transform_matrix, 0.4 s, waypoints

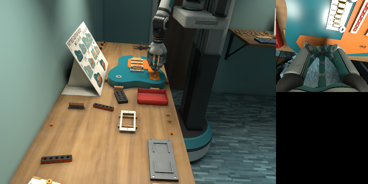R 355 425 81, 0 0 -100, -75 -66 0, 10, tips 0 -12 146, 12 -3 146, 8 12 146, -8 11 146, -12 -4 147. Base. Camera 600 1634 600, -11 -87 -49, -99 9 7
matrix: 0.659 -0.752 -0.002 0.355 -0.752 -0.659 0.001 0.425 -0.002 0.001 -1.000 0.081; gripper: 0.010; thumb: 0.000 -0.012 0.146; index: 0.012 -0.003 0.146; middle: 0.008 0.012 0.146; ring: -0.008 0.011 0.146; little: -0.012 -0.004 0.147
base: 0.000 0.000 0.000

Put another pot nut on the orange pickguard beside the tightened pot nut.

matrix: 0.672 -0.741 -0.003 0.357 -0.741 -0.672 0.000 0.427 -0.002 0.002 -1.000 0.068; gripper: 0.000; thumb: 0.000 -0.003 0.141; index: 0.002 0.001 0.140; middle: -0.003 0.002 0.138; ring: 0.002 0.001 0.138; little: 0.001 0.001 0.139
